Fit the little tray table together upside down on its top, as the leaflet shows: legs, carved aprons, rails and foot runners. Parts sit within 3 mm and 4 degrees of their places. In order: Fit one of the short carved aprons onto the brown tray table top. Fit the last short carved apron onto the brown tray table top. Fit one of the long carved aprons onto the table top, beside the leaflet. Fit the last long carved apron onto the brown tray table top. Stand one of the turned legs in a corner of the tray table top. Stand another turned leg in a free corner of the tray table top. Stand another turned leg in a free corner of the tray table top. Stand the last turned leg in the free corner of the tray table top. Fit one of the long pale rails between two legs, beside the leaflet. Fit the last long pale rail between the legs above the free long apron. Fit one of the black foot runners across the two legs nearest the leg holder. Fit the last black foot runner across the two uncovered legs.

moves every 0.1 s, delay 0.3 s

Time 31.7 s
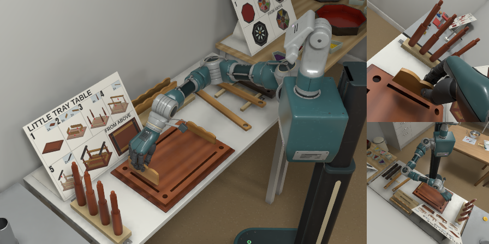C541 R466801530490599487436483425004t514537625i521555626m504556626r490540566l479539560e531766624

hold
R501500499
hold
hold
R501500499
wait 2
R502512498503500502500
R503524497505500504500
R503524497505500503500
R502514499
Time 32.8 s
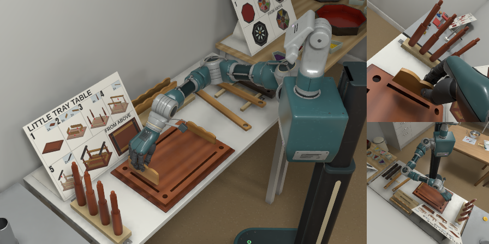C541 R466801530490599487436483425004t514537625i521555626m504556626r490540566l479539560e531766624

R502506499
R503504498499500500500
R501504499499500499500
R500504500498500498500
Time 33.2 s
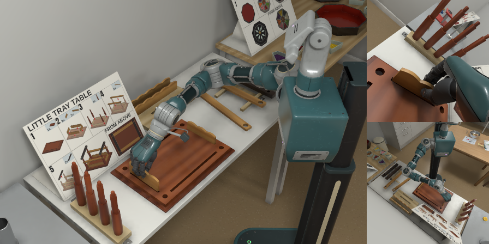C541 R466809530486599492436485424004t514537625i521555626m504556626r490540566l479539560e532769622

R500503500
hold
hold
hold
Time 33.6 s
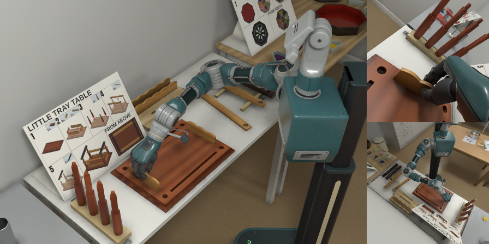C541 R466811530488599490436485425004t514537625i521556626m504556626r490540566l479539560e532770622

R500504499500500499500
R500509500499500498500
R500508500
R501503500
hold
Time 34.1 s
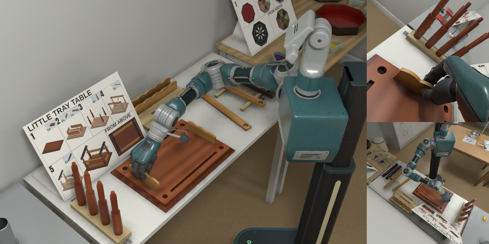C541 R466811530488599490436485425004t514537625i521555626m504556626r490540566l479539560e532771622

hold
Rt499494500i499504501m500504500
Rt500496499m501504500
Rt501497498i499504500m501504500
Rt500494499i500504500m500504499
